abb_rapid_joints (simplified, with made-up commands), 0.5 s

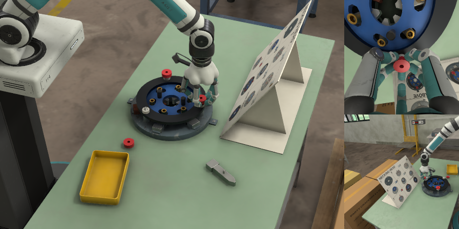R joints -14 38 100 0 42 -3, 595 137 892, 0 0 -100, 96 29 0, 29, tips 0 -22 146, 21 -6 146, 13 18 146, -13 18 146, -21 -7 145. Torso joints 698. Base. Camera 963 -1196 2108, -24 69 -68, 95 31 -2
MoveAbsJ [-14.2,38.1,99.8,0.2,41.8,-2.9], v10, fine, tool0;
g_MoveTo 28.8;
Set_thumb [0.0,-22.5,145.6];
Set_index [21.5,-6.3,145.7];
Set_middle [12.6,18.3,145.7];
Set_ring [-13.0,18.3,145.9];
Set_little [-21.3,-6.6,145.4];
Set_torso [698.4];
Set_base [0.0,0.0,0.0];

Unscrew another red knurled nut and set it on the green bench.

MoveAbsJ [-14.2,38.0,99.9,0.4,41.9,-63.1], v10, fine, tool0;
g_MoveTo 14.0;
Set_thumb [0.0,-17.2,143.5];
Set_index [11.6,-6.1,141.6];
Set_middle [8.1,11.4,142.1];
Set_ring [-7.2,10.3,141.3];
Set_little [-13.6,-4.3,142.2];
Set_base [-0.2,0.0,0.0];
